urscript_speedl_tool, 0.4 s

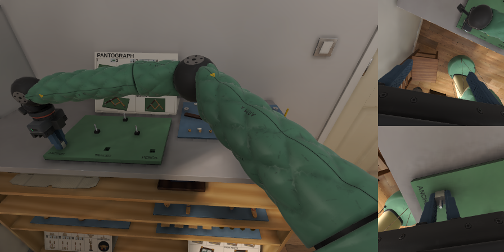R -471 428 502, 2 100 2, 5 -2 100, 17. L -586 -21 336, 0 100 0, 99 0 11, 110. Base. Head -6 34. Camera 464, 0 57 82, 100 -1 0

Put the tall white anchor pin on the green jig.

speedl(in_tool([0.000, -0.001, 0.002, 0.03, 0.02, 0.00]), a=5) # right
rq_move(183) # right
speedl(in_tool([-0.001, -0.001, 0.000, 0.00, 0.00, 0.00]), a=5) # left
rq_move(0) # left
set_base([0.000, 0.000, 0.000])
set_head([0.00, 0.00])
